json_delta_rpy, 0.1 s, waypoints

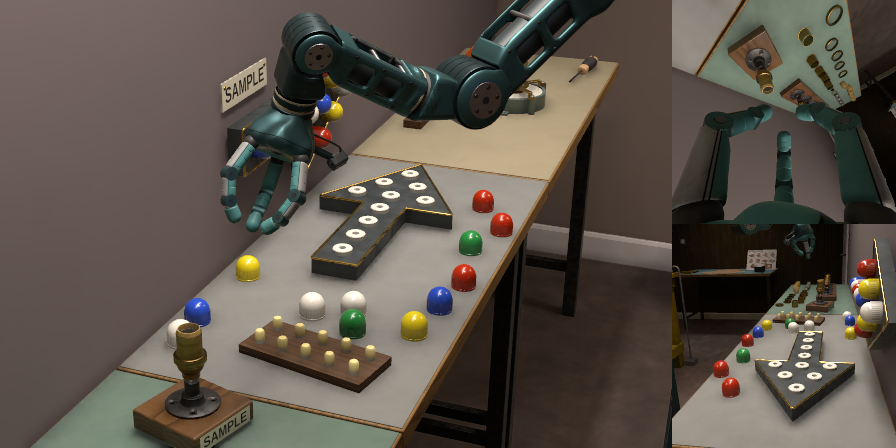R 498 434 292, 16 57 -81, -28 81 51, 34, tips 0 -25 153, 22 13 153, -22 13 153. Base. Camera -32 1691 887, 29 -87 -41, -95 -31 0

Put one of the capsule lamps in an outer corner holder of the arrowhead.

{"arm": {"position": {"x": 21.3, "y": -91.1, "z": -13.4}, "rotation": {"roll": -18.7, "pitch": -0.8, "yaw": 18.5}, "thumb": {"thumb_x": 0.0, "thumb_y": -0.2, "thumb_z": 0.4}, "index": {"index_x": 0.4, "index_y": 0.2, "index_z": 0.1}, "middle": {"middle_x": -0.4, "middle_y": 0.2, "middle_z": 0.1}}}
